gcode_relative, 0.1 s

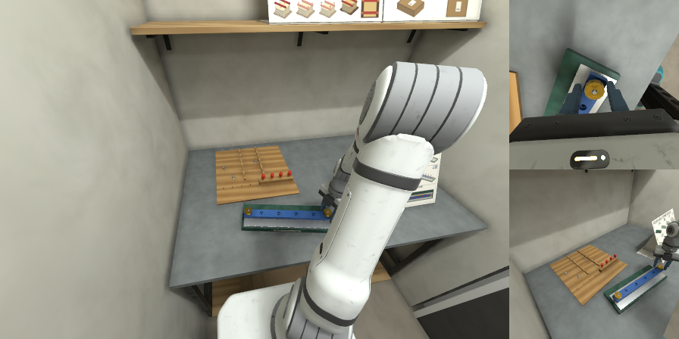R 376 -224 80, 0 1 -100, -94 -33 -1, 41. Base. Camera 6 135 692, 73 -13 -67, -17 -98 0

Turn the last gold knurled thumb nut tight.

G91 G1 X0.0 Y0.0 Z0.0 A0.0 B0.0 C0.0 S20.2
